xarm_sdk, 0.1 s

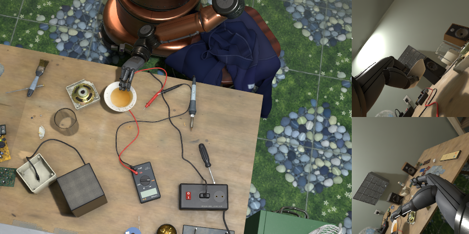R 423 -388 287, 71 69 14, 69 -66 -29, 81, tips 13 -10 103, 18 89 104, 3 90 105, -11 90 102. L 650 -12 75, 90 -10 -42, -40 19 -90, 0, tips 16 -33 104, 17 -44 106, 6 -43 105, -10 -43 101. Camera 1259 172 1775, -30 1 -95, -18 98 6
right.set_servo_cartesian([423.5, -387.7, 287.3, -64.0, -70.9, -70.7])
right.set_gripper_position(850)
right.move_thumb(12.5, -10.3, 103.3)
right.move_index(17.8, 89.0, 104.3)
right.move_middle(3.3, 89.6, 105.3)
right.move_ring(-10.6, 89.9, 102.2)
left.set_servo_cartesian([650.1, -12.2, 75.4, -115.2, 7.6, -99.9])
left.set_gripper_position(0)
left.move_thumb(16.2, -32.7, 103.6)
left.move_index(16.9, -44.0, 106.0)
left.move_middle(5.8, -42.6, 104.9)
left.move_ring(-9.7, -43.1, 101.2)

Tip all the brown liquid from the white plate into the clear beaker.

right.set_servo_cartesian([423.3, -387.6, 287.4, -64.0, -70.9, -70.7])
left.set_servo_cartesian([649.7, -12.7, 76.6, -115.1, 7.7, -99.8])
left.move_thumb(17.7, -65.2, 84.7)
left.move_index(15.8, -20.3, 93.6)
left.move_middle(4.2, -33.0, 99.5)
left.move_ring(-9.4, -40.1, 99.7)
